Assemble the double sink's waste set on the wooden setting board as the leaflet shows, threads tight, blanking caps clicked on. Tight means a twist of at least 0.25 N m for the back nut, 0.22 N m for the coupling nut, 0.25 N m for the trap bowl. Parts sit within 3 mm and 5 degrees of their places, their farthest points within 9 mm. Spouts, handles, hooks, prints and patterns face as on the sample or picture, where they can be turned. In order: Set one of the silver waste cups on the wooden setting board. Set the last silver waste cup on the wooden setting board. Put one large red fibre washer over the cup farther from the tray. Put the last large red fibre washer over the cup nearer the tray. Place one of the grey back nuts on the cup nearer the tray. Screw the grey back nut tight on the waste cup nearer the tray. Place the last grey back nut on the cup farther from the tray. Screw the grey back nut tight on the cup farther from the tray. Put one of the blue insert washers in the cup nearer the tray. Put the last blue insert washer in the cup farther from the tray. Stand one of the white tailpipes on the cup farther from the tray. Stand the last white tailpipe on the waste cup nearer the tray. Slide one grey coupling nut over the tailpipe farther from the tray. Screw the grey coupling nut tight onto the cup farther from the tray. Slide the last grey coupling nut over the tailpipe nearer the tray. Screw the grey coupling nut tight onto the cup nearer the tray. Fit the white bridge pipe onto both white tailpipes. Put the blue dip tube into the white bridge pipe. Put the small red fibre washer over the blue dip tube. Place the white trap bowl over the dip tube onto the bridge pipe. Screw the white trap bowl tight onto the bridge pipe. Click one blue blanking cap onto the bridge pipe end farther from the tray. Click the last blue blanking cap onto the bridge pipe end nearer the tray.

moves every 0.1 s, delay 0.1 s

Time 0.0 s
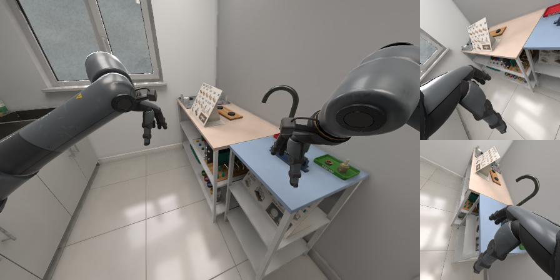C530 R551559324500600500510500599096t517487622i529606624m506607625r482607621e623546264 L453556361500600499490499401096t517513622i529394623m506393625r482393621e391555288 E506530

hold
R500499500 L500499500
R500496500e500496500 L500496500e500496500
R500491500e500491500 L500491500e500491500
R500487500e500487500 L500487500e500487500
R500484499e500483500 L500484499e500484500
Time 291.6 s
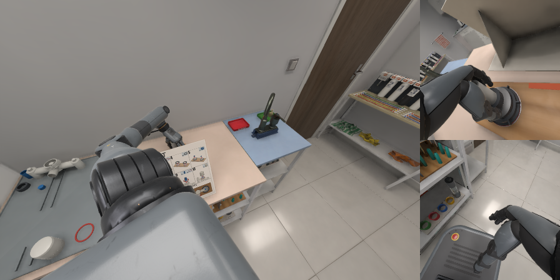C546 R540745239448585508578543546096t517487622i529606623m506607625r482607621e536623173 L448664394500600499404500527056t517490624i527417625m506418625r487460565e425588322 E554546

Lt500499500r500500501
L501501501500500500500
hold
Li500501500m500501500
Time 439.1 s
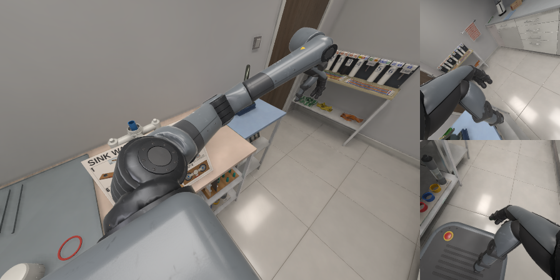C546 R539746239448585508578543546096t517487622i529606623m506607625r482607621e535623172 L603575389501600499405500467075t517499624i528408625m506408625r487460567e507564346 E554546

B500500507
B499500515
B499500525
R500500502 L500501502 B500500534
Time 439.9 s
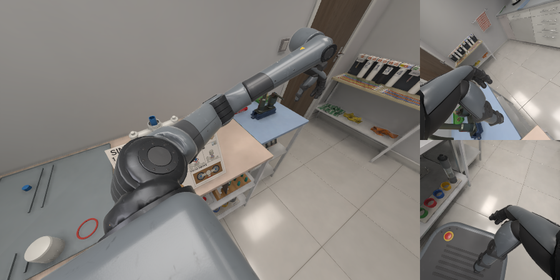C546 R540746239448585508578543546096t517487622i529606623m506607625r482607621e536623173 L603575389501600499405501467075t517499624i528408625m506408625r487460567e507564347 E554546

B500500566
B500500571
L499500501 B500500575
B500500579
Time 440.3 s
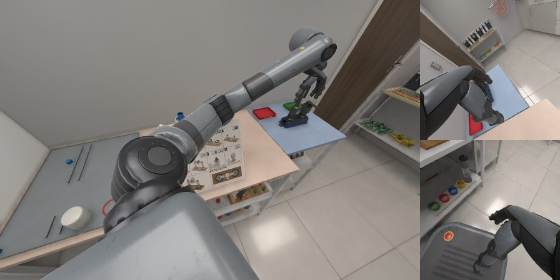C546 R539746239448585508578543546096t517487622i529606623m506607625r482607621e535623173 L603575389501600499405501467075t517499624i528408625m506408625r487460567e507564347 E554546

B500500582
B500500584
L499500500500499500500 B500500584
B500500584
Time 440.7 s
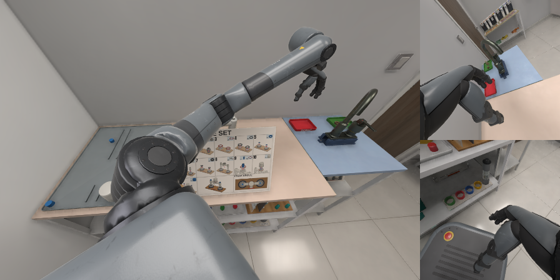C546 R539746239448585508578543546096t517487622i529606623m506607625r482607621e536623173 L603575389501600499406501467075t517499624i528408625m506408625r487460567e507564347 E554546

R500500500 B500500583
L500499499 B500500581
B500500579
B500500575
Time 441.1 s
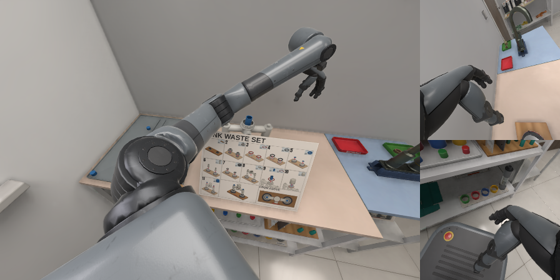C546 R540746239448585508578543546096t517487622i529606623m506607625r482607621e536623173 L603575389501600499406501467075t517499624i528408625m506408625r487460567e507564347 E554546

B500500570
B500500564
L501500499 B500500558
B500500551
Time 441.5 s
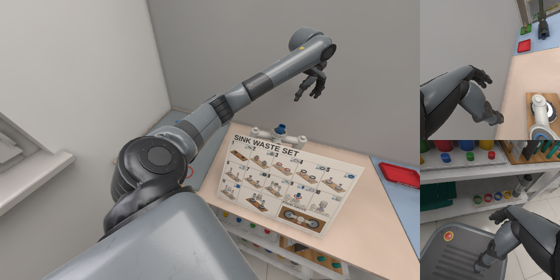C546 R540746239448585508578543546096t517487622i529606623m506607625r482607621e536623173 L603575389501600499406501467075t517499624i528408625m506408625r487460567e507564347 E554546

B500500545
B500500537
L501500499 B500500529
R500500499 B500500521
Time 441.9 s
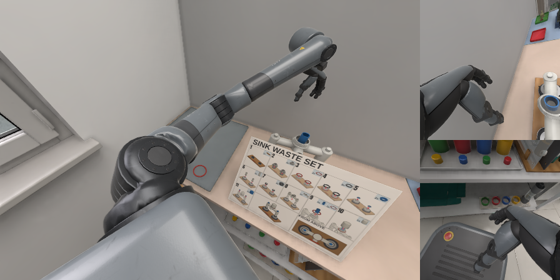C546 R540746239448585508578543546096t517487622i529606623m506607625r482607621e536623173 L603575389501600499406501467075t517499624i528408625m506408625r487460567e507564347 E554546

L501500498500501500500 B500500513
L502499498
hold
hold
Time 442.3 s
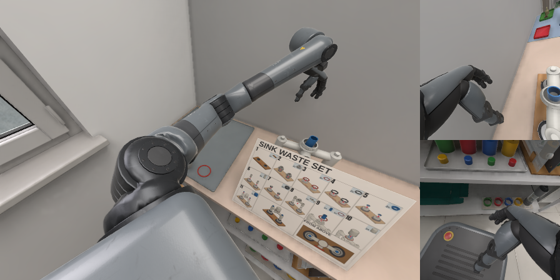C546 R540746239448585508578543546096t517487622i529606623m506607625r482607621e536623173 L604574389501600499405501468075t517499624i528408625m506408625r487460567e508564346 E554546

hold
hold
L498501499
L489507496500499500500
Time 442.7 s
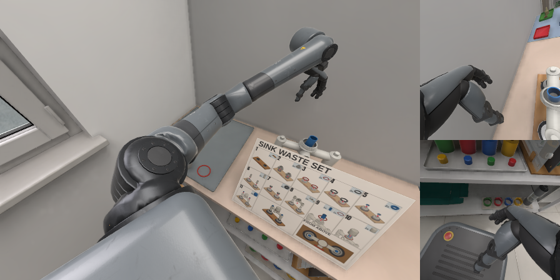C546 R540746239448585508578543546096t517487622i529606623m506607625r482607621e536623173 L604575389501600499405501468075t517499624i528408625m506408625r487460567e507564347 E554546

L478515493500497500500
L467523490500496500500
L460527488500496500500
L458529487500496500500
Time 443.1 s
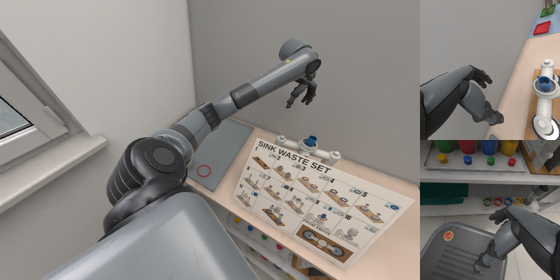C546 R540746239448585508578543546096t517487622i529606623m506607625r482607621e536623173 L591584384502600499407501463075t517499624i528408625m506408625r487460567e493575348 E554546

L458530485499495501500
L458530485499495501500
L458530486500495501500
L458530486500496501500
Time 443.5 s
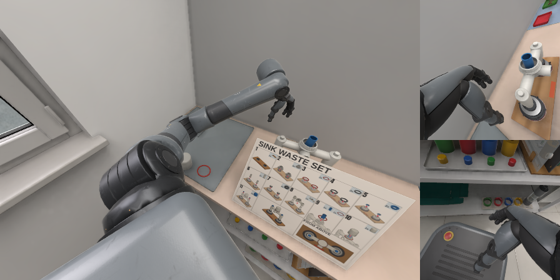C546 R540746239448585508578543546096t517487622i529606623m506607625r482607621e536623173 L573596378501600500410501456075t517499624i528408625m506408625r487460567e472586345 E554546

L458530486499496501500
L458530486499495501500
L458530486500495501500
L458530486500495500500
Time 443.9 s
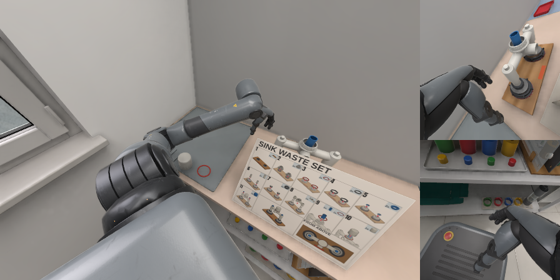C546 R540746239448585508578543546096t517487622i529606623m506607625r482607621e536623173 L554609372501600499413501450075t517499624i528408625m506408625r487460567e452593337 E554546

L458530486500495500500
L458530486500496501500
L458531486500496501500
L459531486500495501500
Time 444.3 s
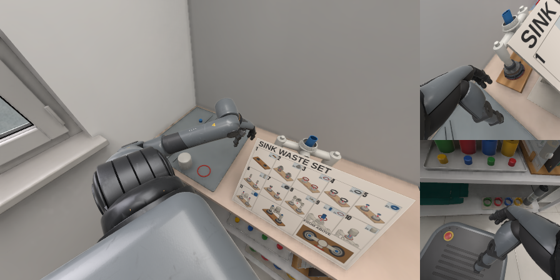C546 R540746239448585508578543546096t517487622i529606623m506607625r482607621e536623173 L536622366501600500417501444075t517499624i528408625m506408625r487460567e434596322 E554546

L458531485499495501500
L458530485500495501500
L458530486500495501500
L458530486500495501500
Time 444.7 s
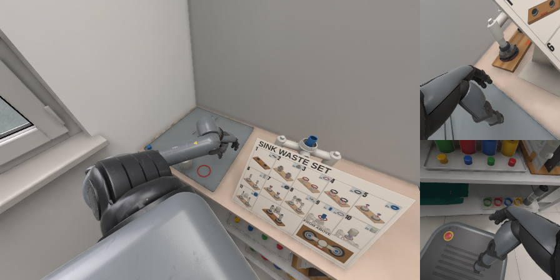C546 R540746239448585508578543546096t517487622i529606623m506607625r482607621e536623173 L518635359501600500422500438075t517499624i528408625m506408625r487460567e419596303 E554546

L459530486500496501500
L462527487500496501500
L466524489500496500500
L473520491500497500500
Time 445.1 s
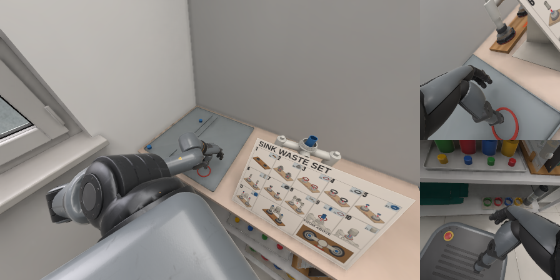C546 R540746239448585508578543546096t517487622i529606623m506607625r482607621e536623173 L501647353500600500426500433075t517499624i528408625m506408625r487460567e411592284 E554546

L480515493500498500500
L488510496
L494505498500499501500
L497502499
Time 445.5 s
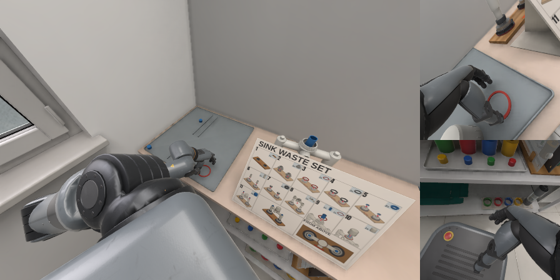C546 R540746239448585508578543546096t517487622i529606623m506607625r482607621e536623173 L495652351500600500427500431075t517499624i528408625m506408625r487460567e409590278 E554546

hold
L500500500
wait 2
L499504499
L498507498
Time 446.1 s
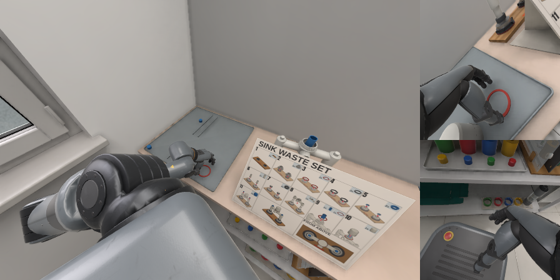C546 R540746239448585508578543546096t517487622i529606623m506607625r482607621e536623173 L495652351500600500427500431075t517499624i528408625m506408625r487460567e409590278 E554546

L498508498
L499507499
L500506500
L500506500
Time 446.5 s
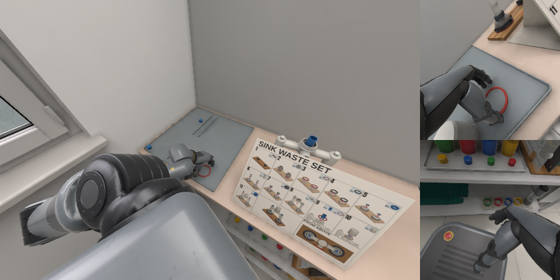C546 R540746239448585508578543546096t517487622i529606623m506607625r482607621e536623173 L494655350500600500427500431075t517499624i528408625m506408625r487460567e410591277 E554546

L500505500
L500503500
L500502500
Lm500499500
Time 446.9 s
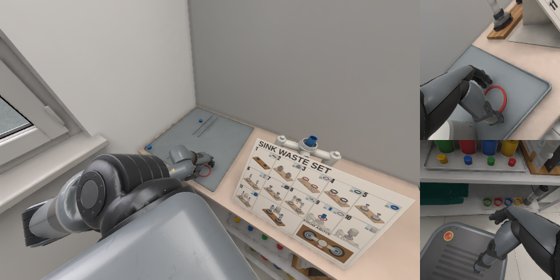C546 R540746239448585509578543546096t517487622i529606623m506607625r482607621e536623173 L494657351500600501427500431075t517499624i528408625m506408625r487460567e410592277 E554546

L500502500499500500500
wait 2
Lt500497500i500502500m500503500
Lt500491500i499508500m500509500
Lt500487500i499511500m500512500
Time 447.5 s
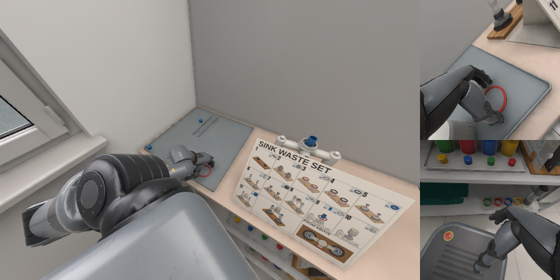C546 R540746239448585508578543546096t517487622i529606623m506607625r482607621e536623173 L494657351500600500427500431074t517499623i528409625m506408624r487460567e410592277 E554546

Lt500487500i499511500m500512500
Lt500498500i500499500m500500501
Lt500495500i500500499m500501500r500500499
Lt500493500i500503500m500503500r500500497
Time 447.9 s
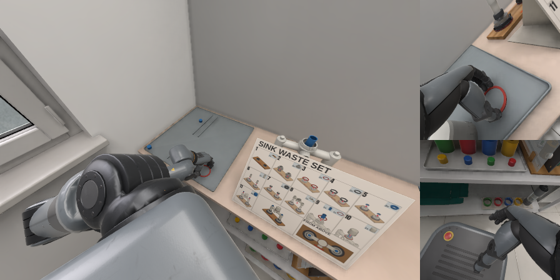C546 R540746239448585509578543546096t517487622i529606623m506607625r482607621e536623173 L494656351500600500427500431057t517490623i527417625m506418625r487460567e410592277 E554546

hold
L500502500t501492500m500505499r500500497
L500501500t501492500i500503500m500505499r500500497
Lt501491499m500506499r500500497
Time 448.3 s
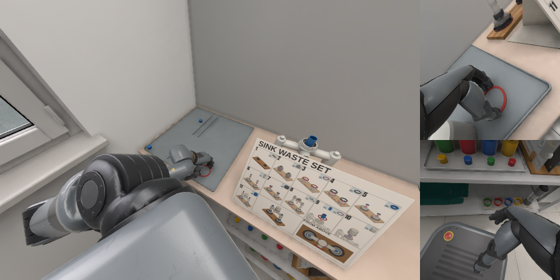C546 R540746239448585509578543546096t517487622i529606623m506607625r482607621e536623173 L494656351500600500427500431053t516488624i527420625m506418625r487460563e410591277 E554546

L499500500t501490499i500503499r500500497
L499499500
L500498500i500502500r500499497
L501496500
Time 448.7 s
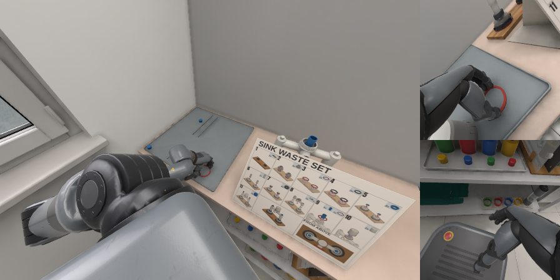C546 R540746239448585508578543546096t517487622i529606623m506607625r482607621e536623173 L494656350500600500427500431052t517488623i526421624m506418625r487459560e410591277 E554546

L500493500
L500492500r500499498
L500495500
L500498500
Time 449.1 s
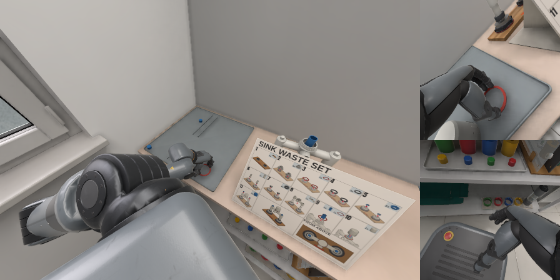C546 R540746239448585508578543546096t517487622i529606623m506607625r482607621e536623173 L494653350500600500427500431051t517488623i526422625m506418625r487458557e409590277 E554546

hold
hold
L503487500500502500500
L509475502500505500500
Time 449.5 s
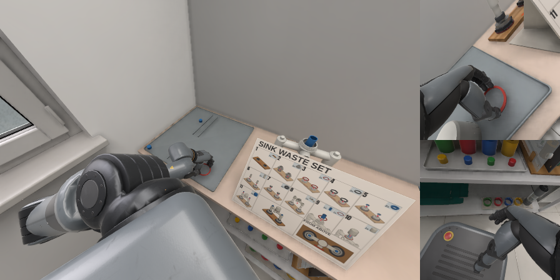C546 R540746239448585508578543546096t517487622i529606623m506607625r482607621e536623173 L494651350500600500427500432051t517488623i526422625m506418625r486458556e409589278 E554546

L523470505500510500500
L536471508500515500500
L543472510500518500500
L544473511500519500500
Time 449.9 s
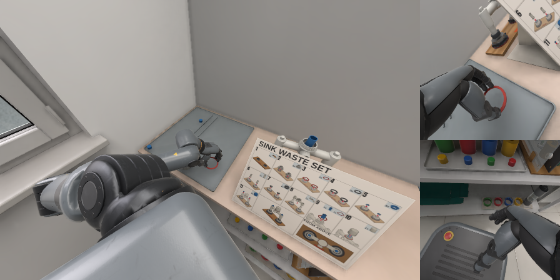C546 R540746239448585508578543546096t517487622i529606623m506607625r482607621e536623173 L508639354500600500414500448051t517488623i526422625m506418625r486458556e410586297 E554546

L544473511500519500500
L544473510500518500500
L544473509500518500500
L545472509500519499500
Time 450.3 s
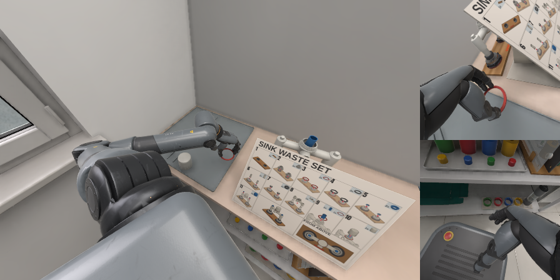C546 R540746239448585508578543546096t517487622i529606623m506607625r482607621e536623173 L527627358499600500403499474051t517488623i526422625m506418625r486458556e421582321 E554546

L545472508500519499500
L544473506500518500500
L545472504500518500500
L546472502500518499500
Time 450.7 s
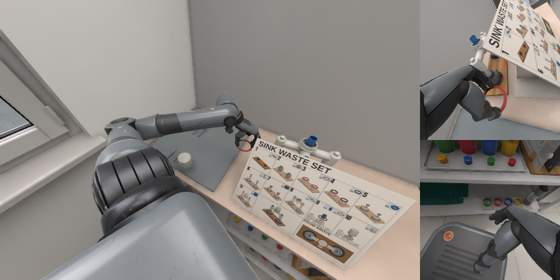C546 R540746239448585508578543546096t517487622i529606623m506607625r482607621e536623173 L547615361499600500400499502051t517488623i526422625m506418625r486458556e438576339 E554546

L546472500500519499500
L545472498500519499500
L546471496500518499500
L546471494500518499500
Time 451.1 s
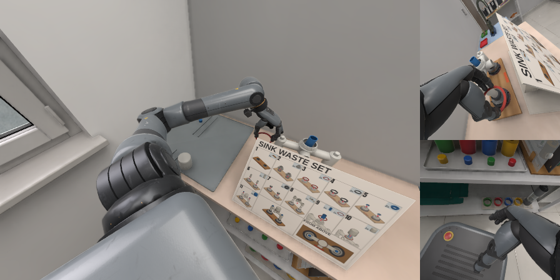C546 R540746239448585508578543546096t517487622i529606623m506607625r482607621e536623173 L566604361500600500405500530051t517488623i526422625m506418625r486458556e461575348 E554546

L546471492500518500500
L545472491500518500500
L545472491501519499500
L545473491501519499500
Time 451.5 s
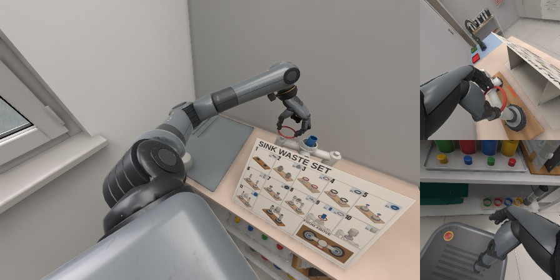C546 R540746239448585508578543546096t517487622i529606623m506607625r482607621e536623173 L586592358500600500417500555051t517488623i526422625m506418625r486458556e487571351 E554546

L547476491500518499500
L546483491500517500500
L536501493501516500500
L524518495501513500500
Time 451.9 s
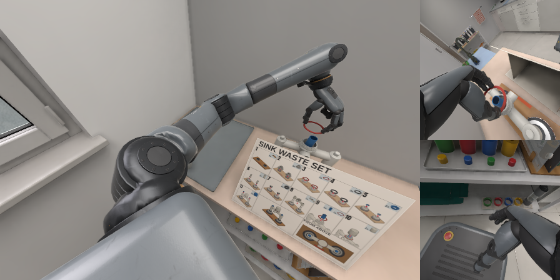C546 R539746239448585508578543546096t517487622i529606623m506607625r482607621e535623173 L605586354499600500435500576051t517488623i526422625m506418625r486458556e512562345 E554546

L511525499500507499500
L503523501
L499516502
L499508500
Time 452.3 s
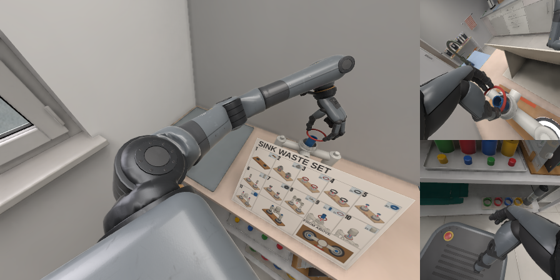C546 R540746239448585508578543546096t517487622i529606623m506607625r482607621e536623173 L608595353500600500439500580051t517488623i526422625m506418625r486458556e517564342 E554546

L500503499
hold
hold
hold
hold
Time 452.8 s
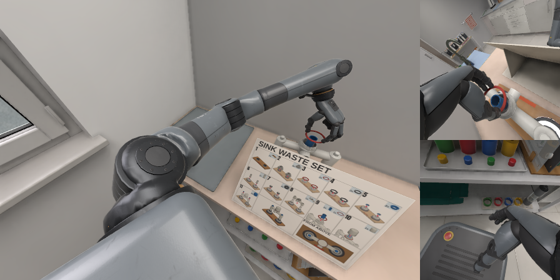C546 R540746239448585508578543546096t517487622i529606623m506607625r482607621e536623173 L608596353500600500439500579051t517488623i526422625m506418625r486458556e516564342 E554546

L500500500
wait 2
L499510500499500501500
L499519500498500501500
L499519500
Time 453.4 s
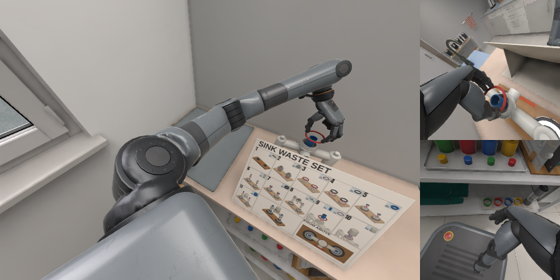C546 R540746239448585508578543546096t517487622i529606623m506607625r482607621e536623173 L608599354499600499439500579051t517488623i526422625m506418625r486458556e516566341 E554546

L500512500
L500507500
L500504500
hold
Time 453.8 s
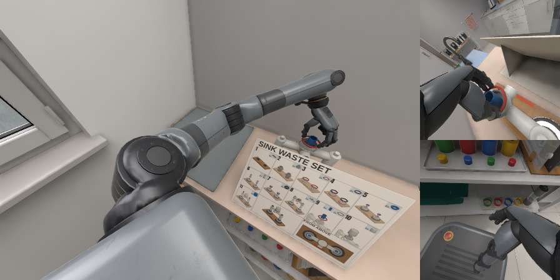C546 R540746239448585508578543546096t517487622i529606623m506607625r482607621e536623173 L608604353499600498439501579051t517488623i526422625m506418625r486458556e516568341 E554546

L500501500
hold
hold
hold
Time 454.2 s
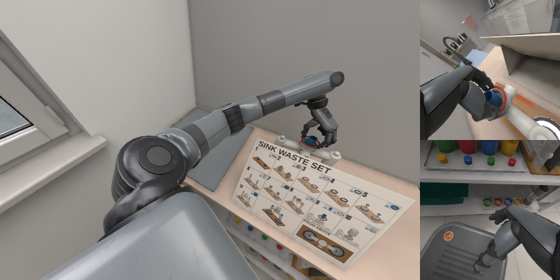C546 R540746239448585508578543546096t517487622i529606623m506607625r482607621e536623173 L608604353499600498439501579051t517488623i526422625m506418625r486458556e516568341 E554546

hold
hold
L499499500
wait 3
L500501501499500501500
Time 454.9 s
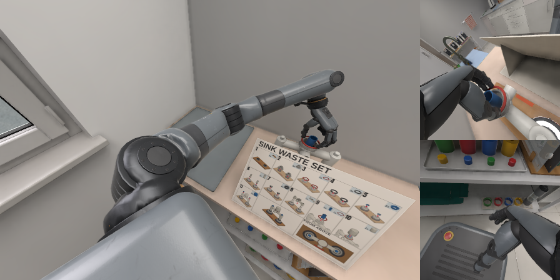C546 R540746239448585508578543546096t517487622i529606623m506607625r482607621e536623173 L607604353499600498439501579051t517488623i526422625m506418625r486458556e516568341 E554546

L500503501
L500505500
L499506499
L500504499
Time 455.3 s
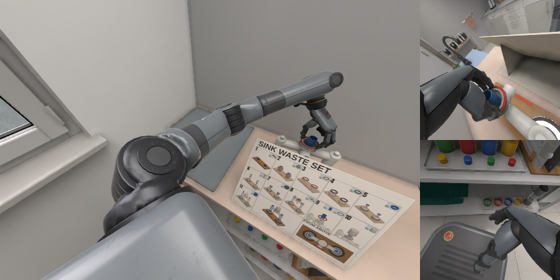C546 R540746239448585508578543546096t517487622i529606623m506607625r482607621e536623173 L607606353499600497439501579051t517488623i526422625m506418625r486458556e516568341 E554546

L500501500
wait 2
Lt501492500i500501500m500505499r500500501
Lt500499500i500496500m500500499r500501504
Lt500506500i501490500m500494500r500501505
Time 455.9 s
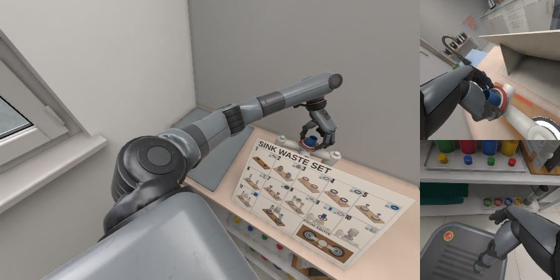C546 R540746239448585508578543546096t517487622i529606623m506607625r482607621e536623173 L607606353499600497439501579051t517487624i526421625m506418625r487458557e516568341 E554546

Lt500510500i501489500m500492500r500503507
Lr500501507
hold
Lm500499500
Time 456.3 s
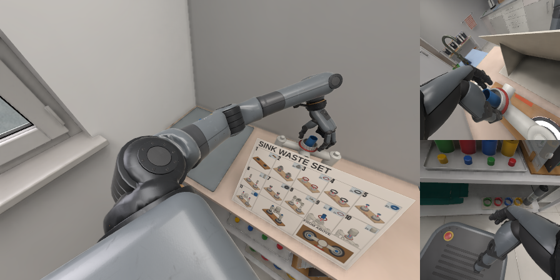C546 R540746239448585508578543546096t517487622i529606623m506607625r482607621e536623173 L607606354499600497439501579069t517496624i527411625m506410625r487460565e516568341 E554546

hold
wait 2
L500496500
L500490500
L500488500
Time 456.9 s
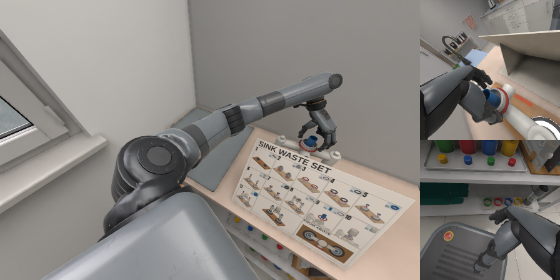C546 R540746239448585508578543546096t517487622i529606623m506607625r482607621e536623173 L607605354499600497439501579071t517497624i527410625m506410625r487460567e516568341 E554546

L500493500
hold
L500500500
hold
hold
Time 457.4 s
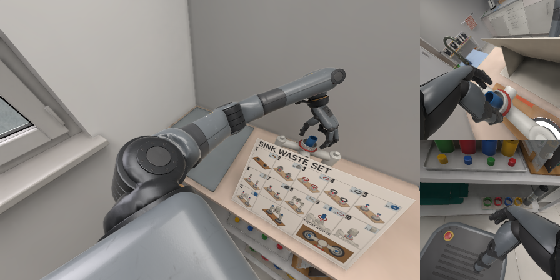C546 R540746239448585508578543546096t517487622i529606623m506607625r482607621e536623173 L607603354499600497439501579071t517497624i527410625m506410625r487460567e517567341 E554546

L499486500t500505500i501494500m500494500
L497472500t500506500i501493500m500493500
L486467503501495500500
L473472506500491500500
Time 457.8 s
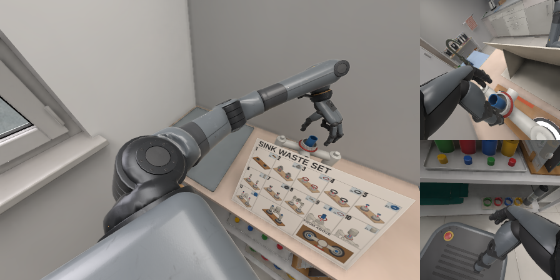C546 R539746239448585508578543546096t517487622i529606623m506607625r482607621e535623173 L605593354499600498437501578083t516503624i528404625m506403625r487460567e513565343 E554546

L459487510500489500500e452511520
L451502512500488500500e443513519
L449512513500488500500e439516513
L449516512500488500500
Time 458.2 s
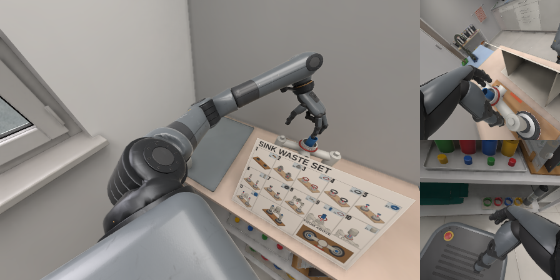C546 R540746239448585508578543546096t517487622i529606623m506607625r482607621e536623173 L586592359499600498424501565084t516503624i528403625m506403625r487460567e491570350 E554546

L450517511499489501500
L451516511499489501500
L450517511500488501500
L450517510500488501500
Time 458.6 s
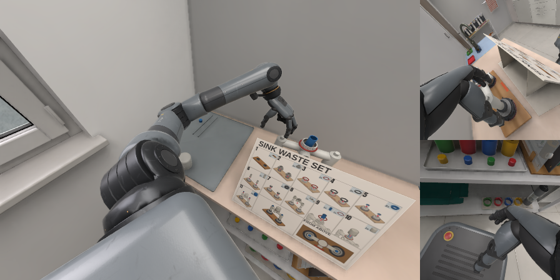C546 R539746239448585508578543546096t517487622i529606623m506607625r482607621e536623173 L564599364499600498414500551084t516503624i528403625m506403625r487460567e465574350 E554546

L450517509500489500500
L449517507500489500500
L449517505500489501500
L449518503500488501500
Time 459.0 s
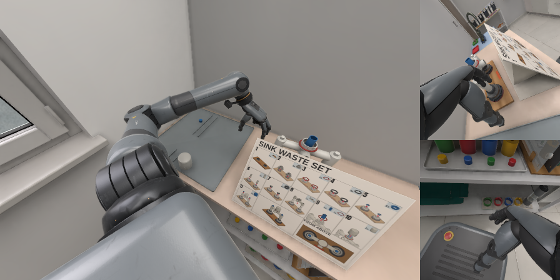C546 R540746239448585508578543546096t517487622i529606623m506607625r482607621e536623173 L542606367500600499406500535084t516503624i528403625m506403625r487460567e441571342 E554546

L449518502500488501500
L449518500500489501500
L448518498500488501500
L448518497500488501500
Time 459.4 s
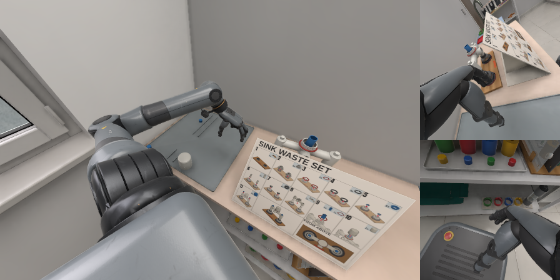C546 R540746239448585508578543546096t517487622i529606623m506607625r482607621e536623173 L520613367500600499402500518084t516503624i528403625m506403625r487460567e422574327 E554546

L448518495500488501500
L448518494500488501500
L448518494500488501500
L448517494499489500500e479503451
